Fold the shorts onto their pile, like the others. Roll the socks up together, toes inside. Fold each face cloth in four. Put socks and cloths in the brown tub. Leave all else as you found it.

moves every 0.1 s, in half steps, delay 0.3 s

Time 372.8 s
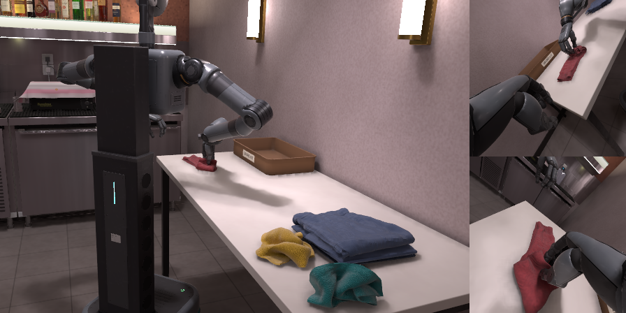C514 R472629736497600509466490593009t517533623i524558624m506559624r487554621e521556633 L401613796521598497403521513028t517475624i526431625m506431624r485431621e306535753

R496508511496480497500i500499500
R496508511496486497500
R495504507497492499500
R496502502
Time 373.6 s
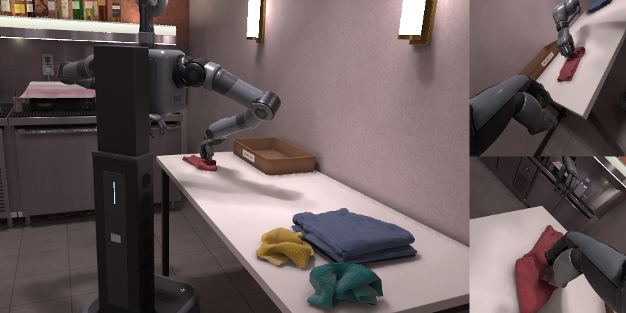C514 R471631739497600505444494583010t517533623i525559625m506559624r487554621e530550647 L401613796521598497403521513028t517475624i526431625m506431624r485431621e306535753

R498500501501500502500t500499501i500501500m500501501r500502500
R497498504t500497501i500504500m500504501r499507500
Ri500504500r499508499
R497498504t500495500i501506500m500506500r499510500
R496498506501500502500t500498500i500502500m500501500r500504500
R496496509500500500500t500494500i500505500m500504500r499506500
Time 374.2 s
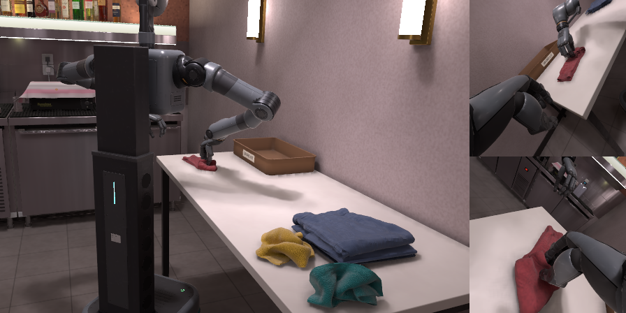C514 R471631739496600505444493583012t517532624i525560625m506561625r487556621e530550647 L401613796521598497403521513028t517475624i526431625m506431624r485431621e306535753

R494496510496498497500t500497500i500502500m500501500r500502500
R490494512t500493499i500505500m500505500r499506500
R490492516496500497500t500497499i500502500m500502500r500502500
R488492517496500497500t500495500i500504500m500505500r500504500
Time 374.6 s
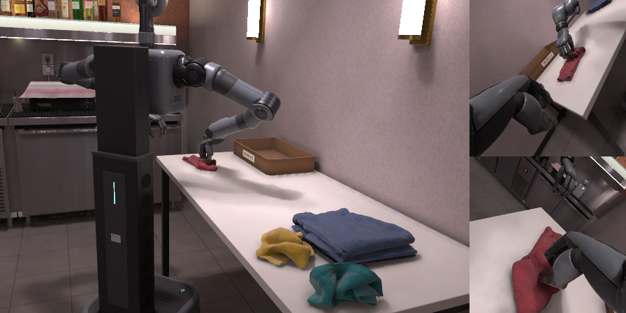C514 R470631741496600506444493583020t517528624i525565625m506565625r486565621e530551648 L401613796521598497403521513028t517475624i526431625m506431624r485431621e306535753

R488494515t500499500m500503500
R489496514i500503500m500503500r500503500
R490496516t500499500i500503500m500502500r500503500
R490496516m500502500
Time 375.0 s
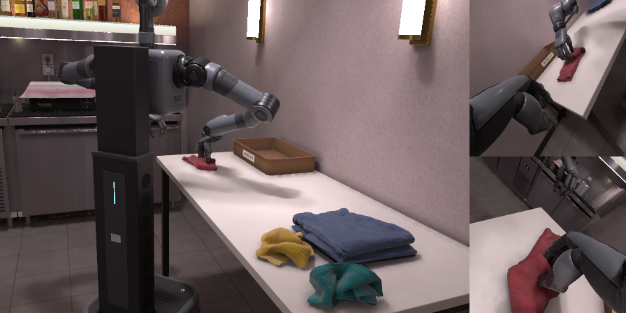C514 R468629744498600503444497582030t517522623i525569625m506569625r485569621e530553653 L401613796521598497403521513028t517475624i526431625m506431624r485431621e306535753

R490498516501500502500t500498500i500502500r500502500
R490498516504500503500m500502500
R489498514506500504500i500502500r500502500
R489498514506500504500t500499500i500501500
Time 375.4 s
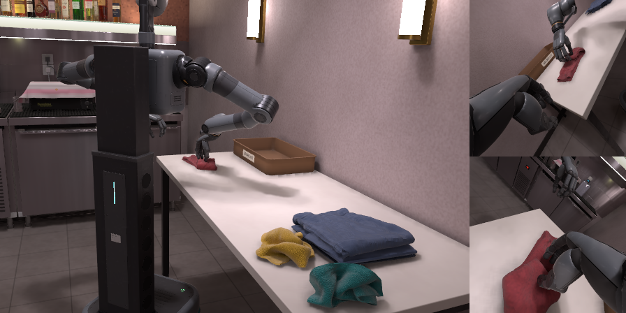C514 R465628747498600502443497582035t517521623i526572625m506572625r485573621e529555656 L401613796521598497403521513028t517475624i526431625m506431624r485431621e306535753

R493498513506502504500t500499500i500502500m500501499
R494496510507502505500i500501500r500501500
R494490505508500507500t500498500i500501500m500502500r500501500
R497484504510500506500i500501500
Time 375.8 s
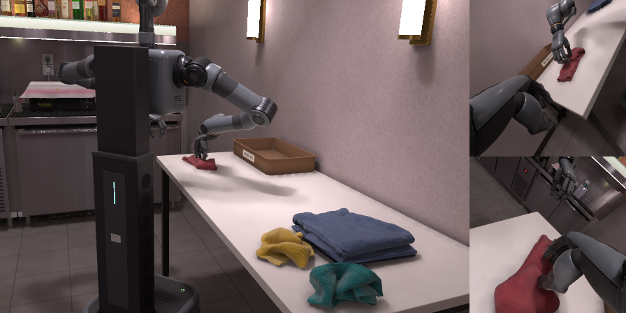C514 R463628750496600505444493582038t517520623i526574625m506574625r485574621e528557657 L401613796521598497403521513028t517475624i526431625m506431624r485431621e306535753

R499480503512500505500t500498500m500502500r500502500
R498480501513500507500i500501500m500501500
R500482500512500510500t500498500i500502500m500502500r500502500
R500482500512500510500m500501500
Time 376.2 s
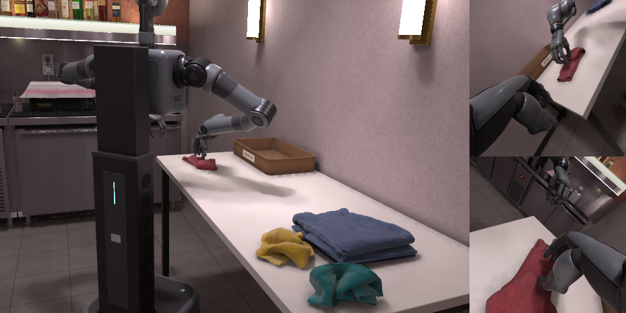C514 R462626752492599512445485582041t516518623i526575625m506576625r485576621e527558655 L401613796521598497403521513028t517475624i526431625m506431624r485431621e306535753

R500482500513500507500
hold
hold
R500500500
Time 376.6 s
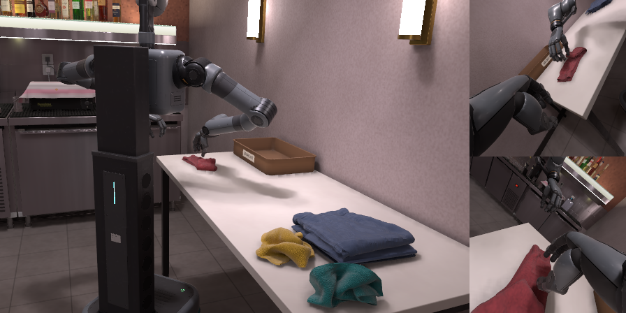C514 R461621753485597521446475580045t516516623i526577625m506577625r485577621e527557651 L401613796521598497403521513028t517475624i526431625m506431624r485431621e306535753

hold
Rt501500500
Rt516508501i501510500m500505501r500501500
Rt541526494i503532495m500520503r499511501
Rt553548479i506554482m500544498r497534498
Rt539564462i505549477m500559485r495552487
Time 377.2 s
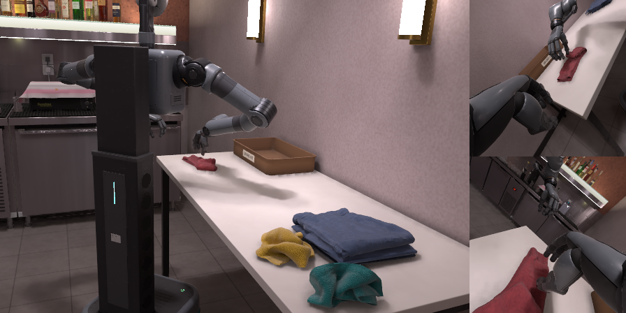C514 R461620753484596524446471579045t516516623i526578625m506577624r485578621e527557649 L401613796521598497403521513028t517475624i526431625m506431624r485431621e306535753

Rt503566455i504535476m500549480r495553476
Rt484546468m500528483
Rt484523485m500512490
Ri500502497m500508493r499505494
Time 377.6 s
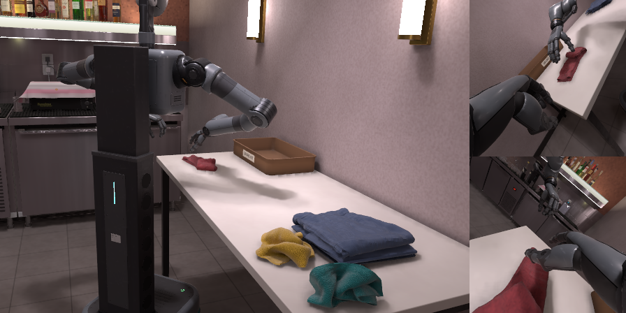C514 R461620753484596524446472579049t572557606i531627612m506619624r482609620e527557649 L401613796521598497403521513028t517475624i526431625m506431624r485431621e306535753

R502502495501500502500t497502499
R516516474504508504500t499501499m500504496
R530532449509516504500
R533540436512520505500t499500500
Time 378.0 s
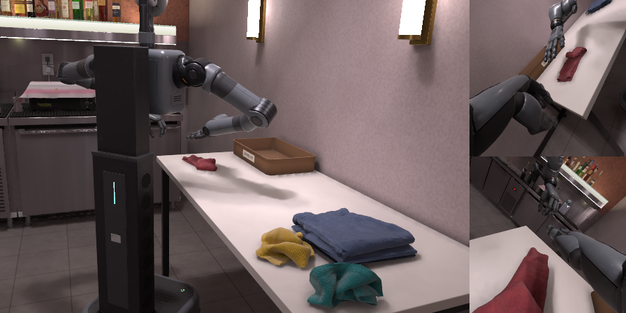C514 R461620753484596524446471579027t560602575i533642597m506649606r478643598e527557649 L401613796521598497403521513028t517475624i526431625m506431624r485431621e306535753

R531538437512520505500t499500500
R527536442509520504500
R522534446508520503500
R518532446505518502500
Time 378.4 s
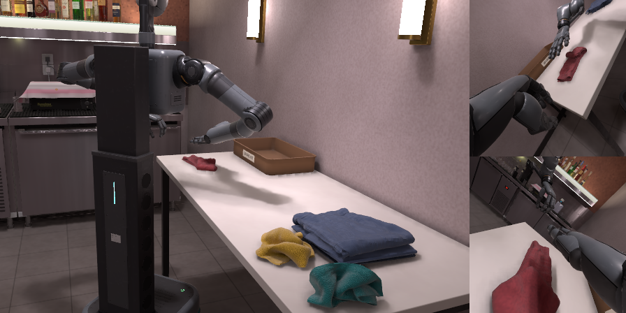C514 R466626744483594531455465582028t559603574i533642596m506652602r478644597e520559634 L401613796521598497403521513028t517475624i526431625m506431624r485431621e306535753

R515530445502516499500
R510528453500514500500
R506526463500512500500
R504522480499510498500
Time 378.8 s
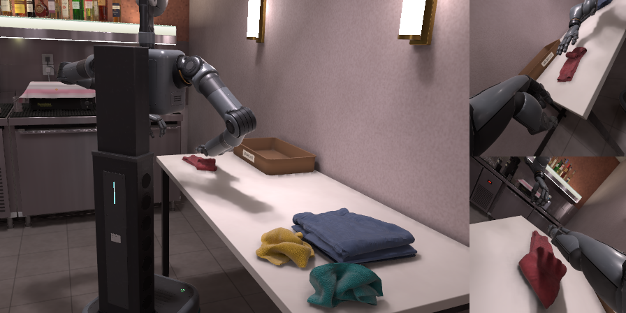C514 R472633732485591538468459585028t558603574i533642596m506653602r478644597e504561616 L401614796521598497403521513028t517475624i526431625m506431624r485431621e306535753

R499520494
R497520499
R499518498
R500514500500502500500
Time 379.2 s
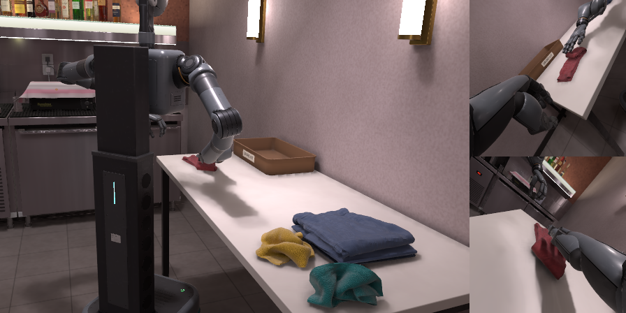C514 R474638724489591540476459588028t558603574i533642596m506653602r478644597e493562608 L401613796521598497403521513028t517475624i526431625m506431624r485431621e306535753

R500514500
hold
hold
R500500500
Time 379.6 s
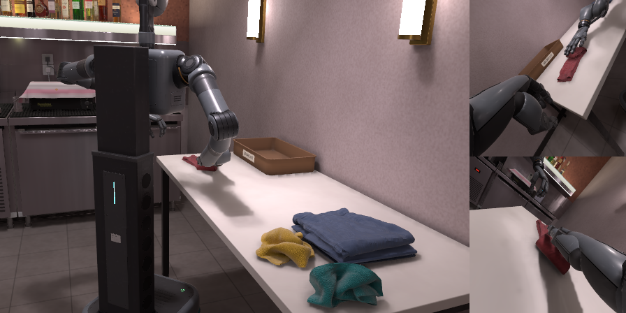C514 R473642724490591540477459588028t558603574i533642596m506653602r478644597e490564608 L401613796521598497403521513028t517475624i526431625m506431624r485431621e306535753

hold
R500502500
R500506500
R501512502500496500500
R504512507500492500500
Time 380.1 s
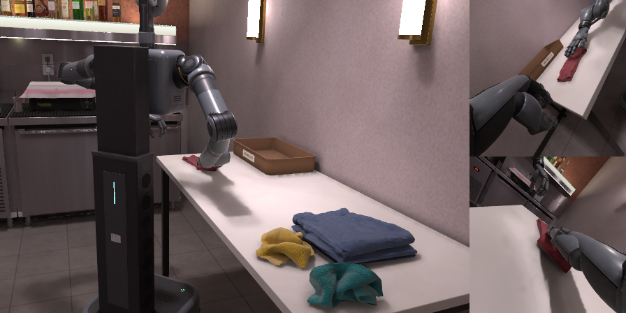C514 R473643724490591540477459588028t558603574i533642596m506653602r478644597e490564609 L401613796521598497403521513028t517475624i526431625m506431624r485431621e306535753

R505508513499488503500
R505504518499486503500
R502502521500486500500
R500502522500486500500
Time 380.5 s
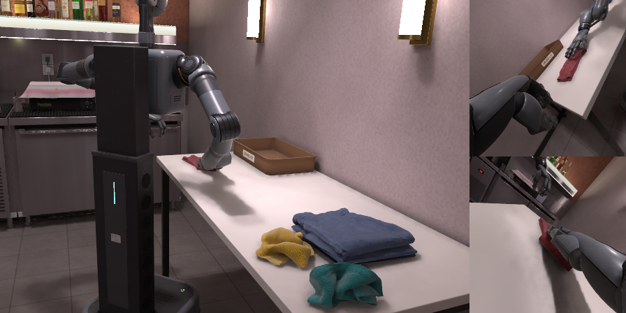C514 R473645725489591539475459588028t558603574i533642596m506653602r478644597e492565611 L401613796521598497403521513028t517475624i526431625m506431624r485431621e306535753

R500502522500486500500
R500502522500486500500
R499502521500486500500
R499502521500486500500
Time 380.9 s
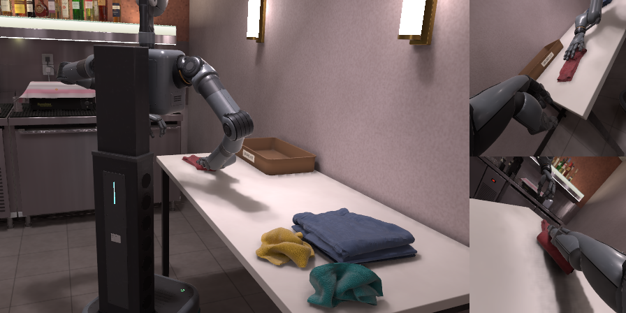C514 R474646730484591537465459584028t558603574i533642596m506653602r478644597e503565618 L401613796521598497403521513028t517475624i526431625m506431624r485431621e306535753

R498502519500486500500
R496502520500486500500
R496502518500488500500
R499500512
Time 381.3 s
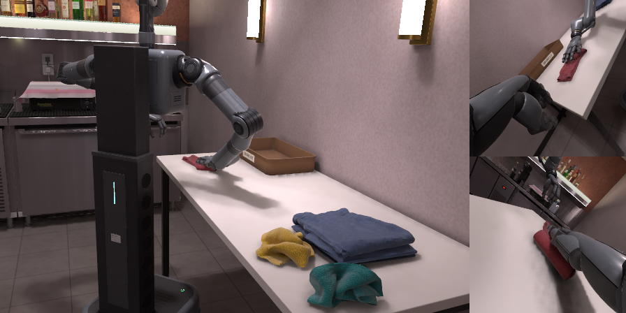C514 R473647734480591536456459580028t558603574i533642596m506653602r478644597e512564627 L401613796521598497403521513028t517475624i526431625m506431624r485431621e306535753

R500500504
hold
hold
R499486498497500499500
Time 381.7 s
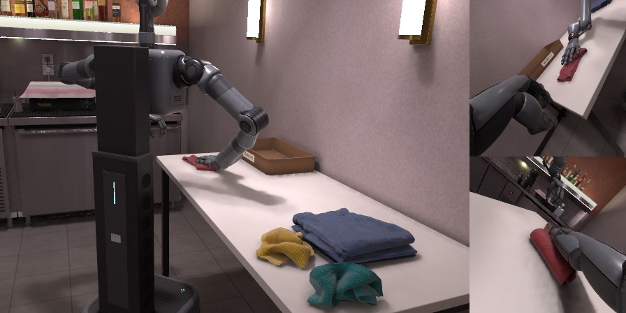C514 R473647737478591534451459577028t558603574i533642596m506653602r478644597e517563634 L401614796521598497403521513028t517475624i526431625m506431624r485431621e306535753

R499474498495500498500
R499470498496500497500
R500470496496500497500
R504472491494502496500
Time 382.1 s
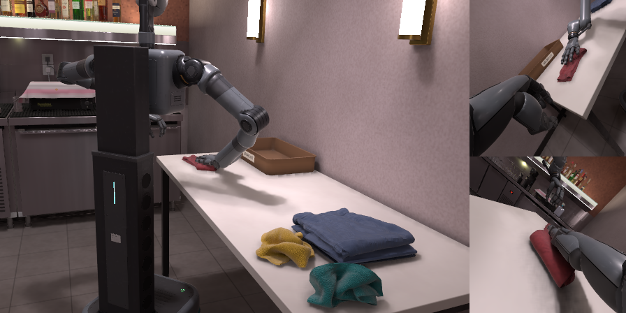C514 R473645737478592533450461577028t558603574i533642596m506653602r478644597e518562634 L401613796521598497403521513028t517475624i526431625m506431624r485431621e306535753

R508472485491506496500
R514474470490508494500
R518476455490508494500
R519484453490506494500
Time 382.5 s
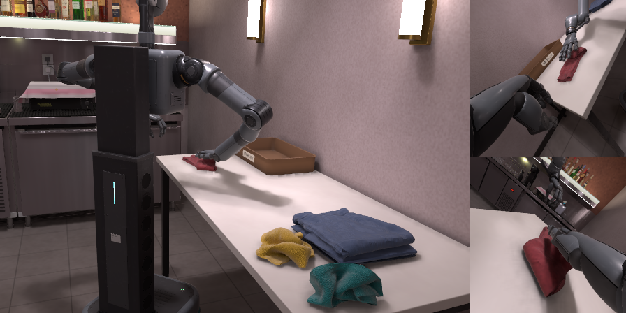C514 R473639736481594529450465580028t558603574i533642596m506653602r478644597e521557633 L401613796521598497403521513028t517475624i526431625m506431624r485431621e306535753

R519490453490506494500
R518496455491508496500
R517500458491508496500
R516500461491508496500
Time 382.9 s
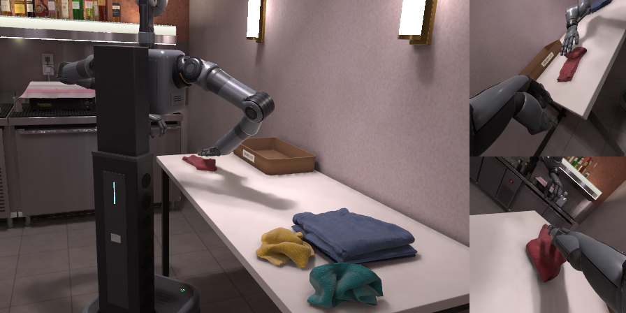C514 R477635726487596523454474585028t558603574i533642596m506653602r478644597e521548626 L401613796521598497403521513028t517475624i526431625m506431624r485431621e306535753

R512500462491508496500
R508500476
hold
hold
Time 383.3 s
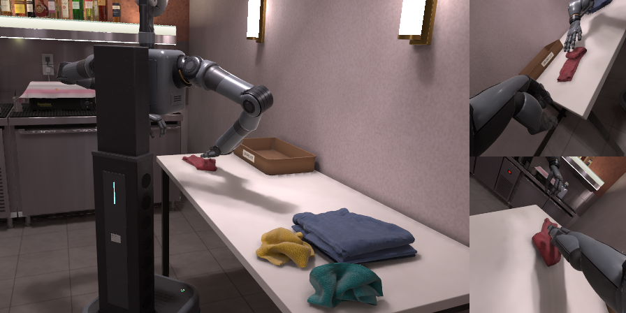C514 R481634718491598518458480588028t558603574i533642596m506653602r478644597e519542619 L401613796521598497403521513028t517475624i526431625m506431624r485431621e306535753

hold
hold
R499506485497506499500
R498512470496512497500
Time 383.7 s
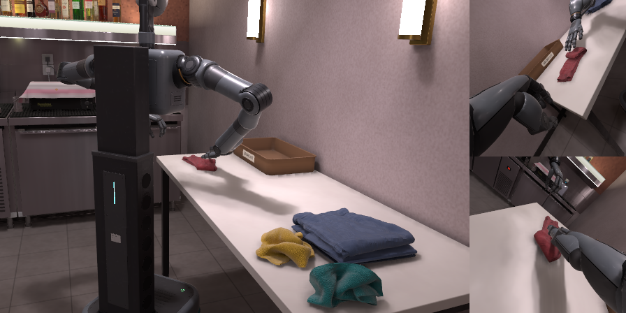C514 R482634715492598516459482590028t558603574i533642596m506653602r478644597e518540617 L401613796521598497403521513028t517475624i526431625m506431624r485431621e306535753

R496516470496514497500
R496516479496514497500
R496518491497510499500
R493518499497506499500
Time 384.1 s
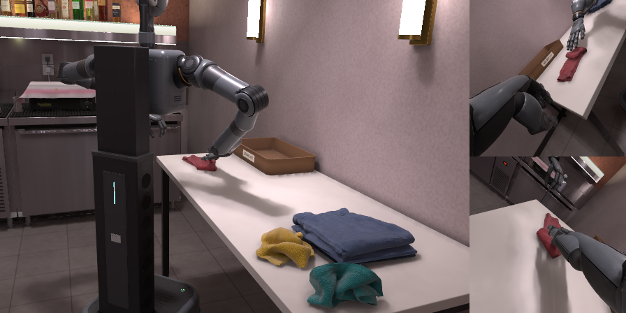C514 R482636711494599515464484592028t558603574i533642596m506653602r478644597e514541614 L401613796521598497403521513028t517475624i526431625m506431624r485431621e306535753

R493518504500504500500
R494516505500504500500
R495510507500502500500
R496504511503498501500
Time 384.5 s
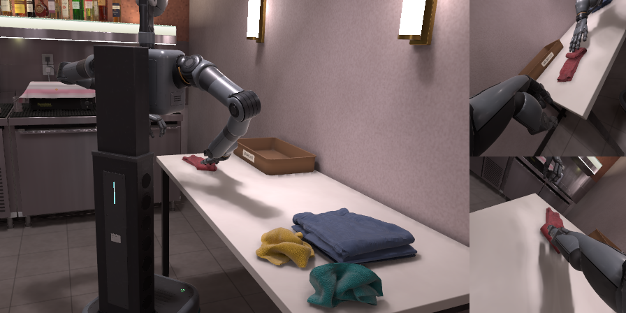C514 R480640709496599513470487595028t558603574i533642596m506653602r478644597e508546609 L401613796521598497403521513028t517475624i526431625m506431624r485431621e306535753

R500502513503496501500
R501500515503494501500
R500498518505492502500
R498500519505490502500
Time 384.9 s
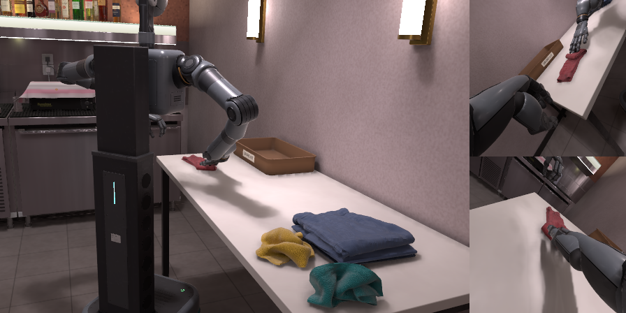C514 R480642711496599514471485594028t558603574i533642596m506653602r478644597e506549610 L401613796521598497403521513028t517475624i526431625m506431624r485431621e306535753

R501500520505488502500
R502498521506488504500
R502498521506490504500
R501500520506490504500
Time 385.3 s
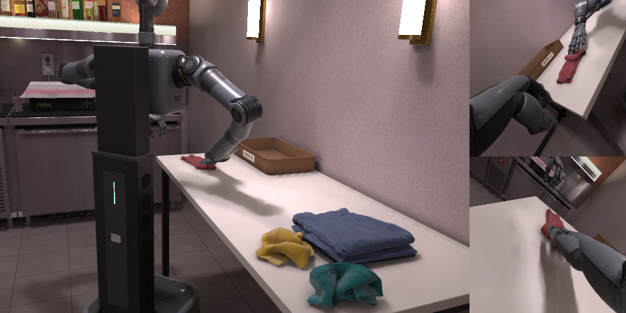C514 R479642715494598517465482592028t558603574i533642596m506653602r478644597e510550613 L401613796521598497403521513028t517475624i526431625m506431624r485431621e306535753

R499502521508490503500
R499504521506490504500
R497504521506490504500
R497504521506490504500
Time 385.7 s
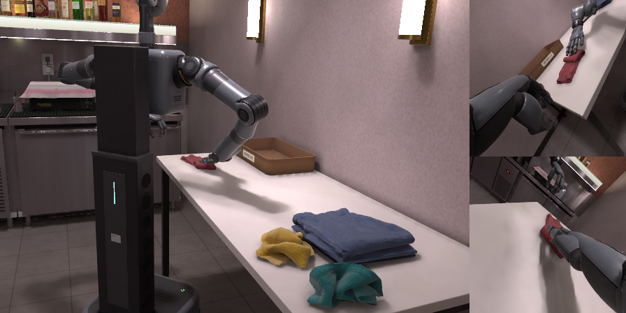C514 R480642719490597521459477588028t558603574i533642596m506653602r478644597e515550619 L401613796521598497403521513028t517475624i526431625m506431624r485431621e306535753

R497506521506492504500
R496506520506492504500
R496506520506492504500
R495506521506492504500
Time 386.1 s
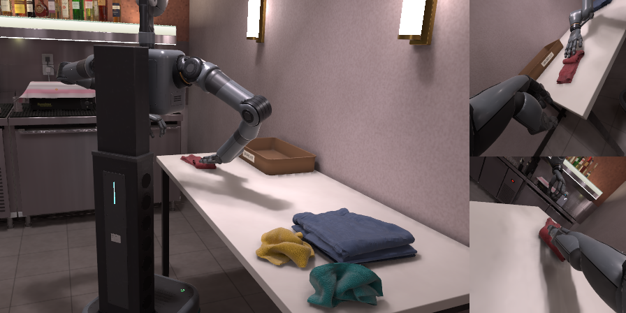C514 R479643725486596525452471583028t558603574i533642596m506653602r478644597e519551625 L401613796521598497403521513028t517475624i526431625m506431624r485431621e306535753

R495506521504492504500
R494506519504494504500
R494508519506494504500
R493508517506494504500
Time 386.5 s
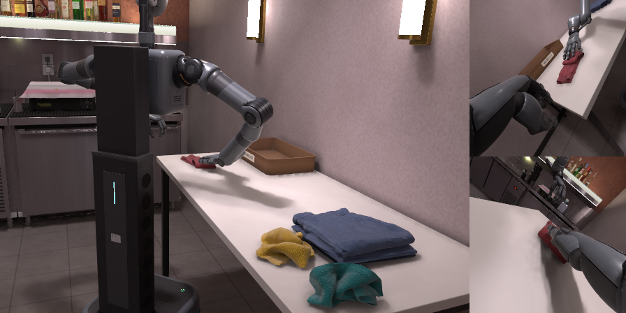C514 R478644729481594529448466578028t558603574i533642596m506653602r478644597e521554630 L401613796521598497403521513028t517475624i526431625m506431624r485431621e306535753

R496504511504496503500
R499502503
hold
R500500500
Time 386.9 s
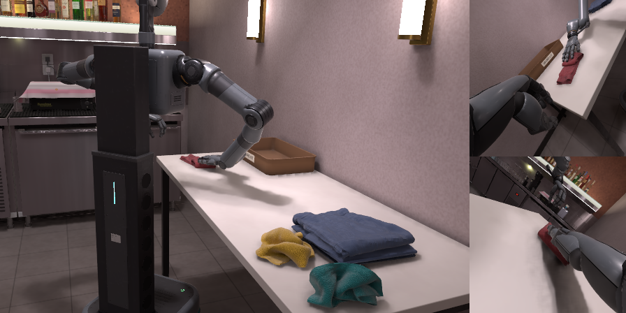C514 R476645733477592531446461575028t558603574i533642596m506653602r478644597e522556635 L401613796521598497403521513028t517475624i526431625m506431624r485431621e306535753

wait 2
R496504506501498502500
R493506513503496501500
R489506514503496501500
R489506514504496503500
R491506513504496503500
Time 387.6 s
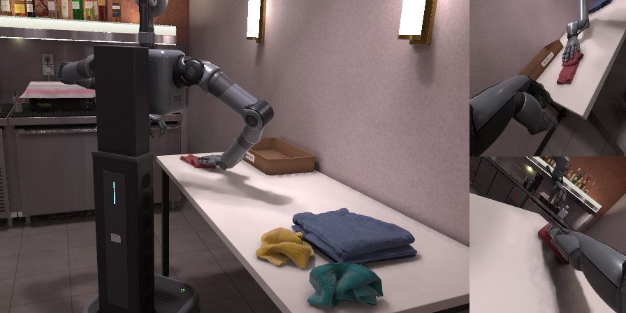C514 R476646734476592532446460574028t558603574i533642596m506653602r478644597e522557636 L401613796521598497403521513028t517475624i526431625m506431624r485431621e306535753

R492504515504496503500
R492504515503496501500
R492504515503496501500
R489504514501496502500
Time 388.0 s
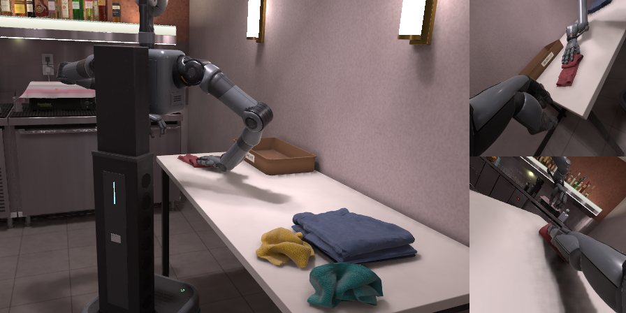C514 R474647737474591533444458572028t558603574i533643596m506653602r478644597e522560640 L401613796521598497403521513028t517475624i526431625m506431624r485431621e306535753

R489504514501496502500
R490504516501496502500
R490504516501496502500
R492502515501496502500
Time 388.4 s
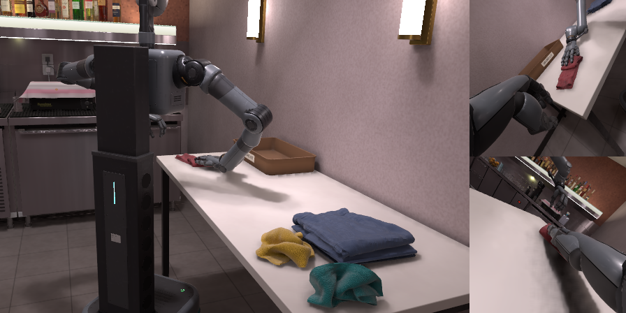C514 R472648740472590534442455568028t558603574i533643596m506653601r478644597e522562643 L401613796521598497403521513028t517475624i526431625m506431624r485431621e306535753

R490502516503496501500
R489502514501496502500
R490502516500496500500
R489500514499496498500
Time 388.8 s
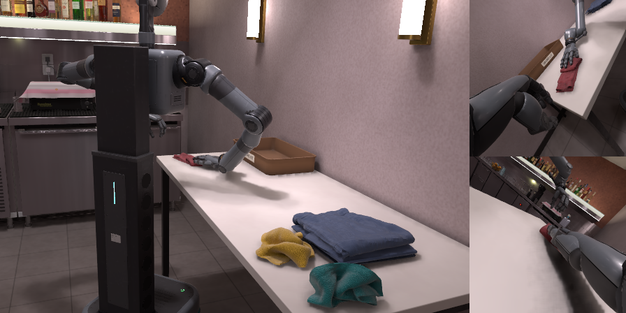C514 R470649743470589534441454566028t558603574i533643596m506653601r478644597e522563648 L401613796521598497403521513028t517475624i526431625m506431624r485431621e306535753

R489500514499496498500i500500501
hold
R499502503
R500502500500500500500
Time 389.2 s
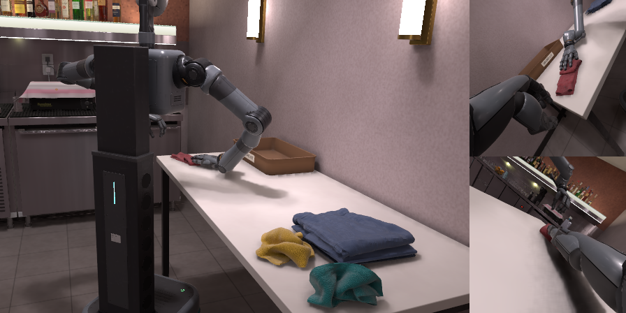C514 R467649747468588534439453564028t558603574i533643596m506653601r478644597e522565652 L401613796521598497403521513028t517475624i526431625m506431624r485431621e306535753

Ri500500499
hold
Ri500499500
Ri500500501
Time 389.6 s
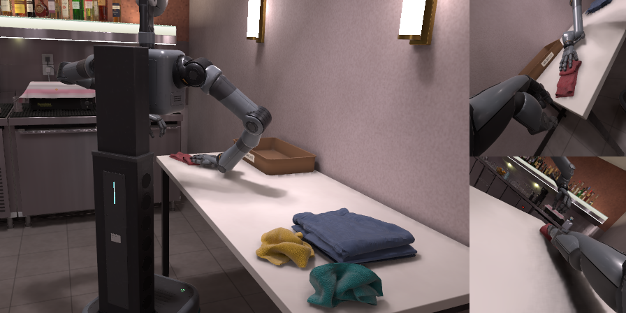C514 R466649748468588534438453563029t558603574i533643597m506653601r478644597e522565653 L401613796521598497403521513028t517475624i526431625m506431624r485431621e306535753

hold
hold
Ri500499500
hold
